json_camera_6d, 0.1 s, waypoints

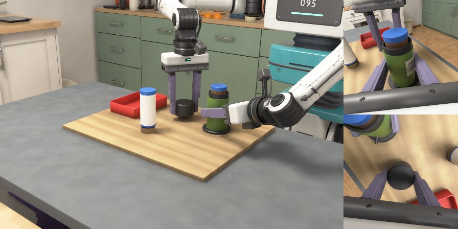R 36 -19 1149, -1 94 35, -95 10 -30, 59. L 120 -11 1077, -51 0 86, 85 -18 50, 57. Base. Camera 431, 1 -94 -35
{"right": {"position": [0.036, -0.019, 1.149], "rotation": [0.313, 0.339, -0.887, -0.950, 0.100, -0.297], "gripper": 0.059}, "left": {"position": [0.120, -0.011, 1.077], "rotation": [-0.150, -0.984, -0.093, 0.846, -0.177, 0.504], "gripper": 0.057}, "base": [0.000, 0.000, 0.000]}

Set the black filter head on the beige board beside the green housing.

{"right": {"position": [0.036, -0.002, 1.155], "rotation": [0.308, 0.342, -0.887, -0.951, 0.096, -0.294], "gripper": 0.049}, "left": {"position": [0.120, -0.010, 1.078], "rotation": [-0.157, -0.983, -0.093, 0.838, -0.182, 0.514], "gripper": 0.047}, "base": [0.001, 0.000, -0.001]}
